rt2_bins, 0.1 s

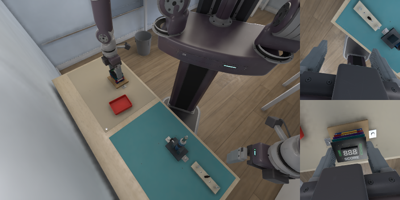R 155 -430 75, 0 0 -100, -51 -86 0, 68. L 433 190 185, 0 0 -100, 0 -100 0, 94. Base. Camera 583 -79 634, -49 -17 -85, -35 94 2

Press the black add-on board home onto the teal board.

0 128 128 128 128 128 128 98 128 128 128 128 128 128 0 128 128 128
